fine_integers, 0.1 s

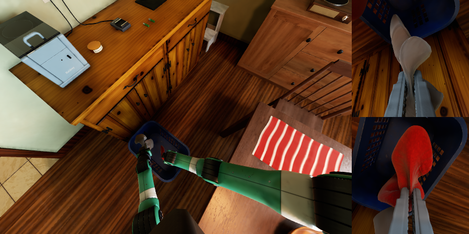R 321 -9 569, 21 12 -97, -51 86 0, 5. L 467 53 632, 57 -18 -80, 30 95 0, 10. Base. Camera 242 -37 1455, 27 -24 -93, -66 -75 0
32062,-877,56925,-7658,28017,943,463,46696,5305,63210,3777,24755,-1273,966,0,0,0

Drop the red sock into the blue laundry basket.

32068,-869,56828,-7683,28088,875,4463,46709,5323,63216,3777,24755,-1273,4966,0,9,1
